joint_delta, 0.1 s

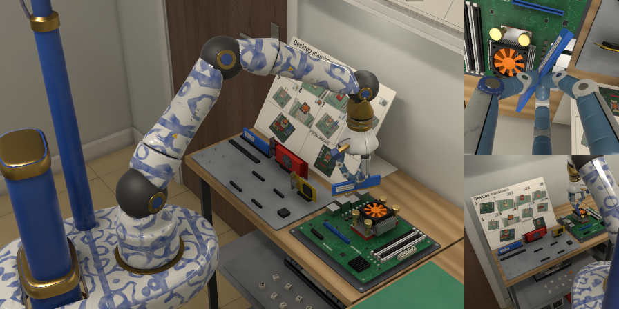R joints -24 40 -39 83 24 67 -103, 582 -11 139, -1 -3 -100, 7 100 -3, 1, tips 0 -12 146, 5 4 145, -5 4 146. Torso joints 537. Base. Camera -156 -1246 1212, 27 77 -57, 94 -35 -4

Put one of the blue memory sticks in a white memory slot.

R571519519461501501383536t500529479i468480469m532480466
